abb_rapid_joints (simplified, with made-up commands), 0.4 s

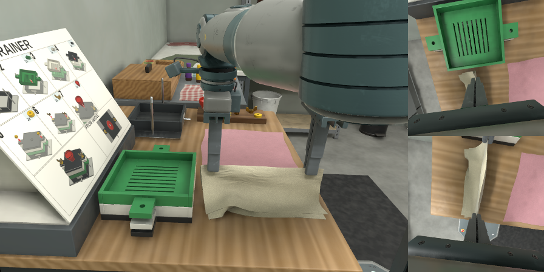R joints 82 2 -93 121 81 -92 119, 364 87 88, 0 0 -100, -1 -100 0, 2. L joints 87 27 -94 105 85 -85 78, 570 87 88, 0 0 -100, -1 -100 0, 2. Torso joints 691. Base. Camera 593 637 406, 0 -91 -42, -100 -1 3
T_ROB_R: MoveAbsJ [81.7,2.3,-92.7,121.3,81.1,-91.7,119.4], v10, fine, tool0;
T_ROB_R: g_MoveTo 1.8;
T_ROB_L: MoveAbsJ [86.5,27.3,-94.2,105.1,85.3,-85.4,77.8], v10, fine, tool0;
T_ROB_L: g_MoveTo 1.8;
Set_torso [690.9];
Set_base [0.0,0.0,0.0];

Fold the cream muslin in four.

T_ROB_R: MoveAbsJ [77.2,10.5,-98.2,126.7,73.5,-89.3,117.6], v200, fine, tool0;
T_ROB_R: g_MoveTo 0.0;
T_ROB_L: MoveAbsJ [81.6,19.5,-96.0,99.4,80.3,-82.7,80.5], v200, fine, tool0;
T_ROB_L: g_MoveTo 0.0;
Set_base [-0.1,0.1,0.0];
